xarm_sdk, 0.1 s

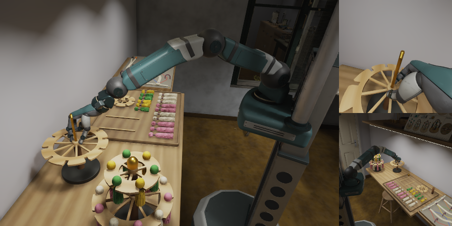R 623 561 149, -8 46 -88, 98 19 1, 10, tips 15 30 124, 15 65 125, 7 45 62. Base. Camera 67 991 658, 36 -78 -51, -89 -45 6
arm.set_servo_cartesian([623.2, 561.4, 148.6, 179.6, -27.9, 101.0])
arm.set_gripper_position(89)
arm.move_thumb(15.1, 29.6, 124.4)
arm.move_index(15.0, 64.6, 125.4)
arm.move_middle(6.6, 44.7, 62.2)
base.move(0.0, 0.0, 0.0)

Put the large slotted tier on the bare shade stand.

arm.set_servo_cartesian([623.5, 561.4, 148.1, 179.7, -27.9, 100.9])
arm.set_gripper_position(121)
arm.move_thumb(15.1, 26.1, 124.4)
arm.move_index(14.9, 68.0, 125.5)
arm.move_middle(6.6, 44.8, 62.2)
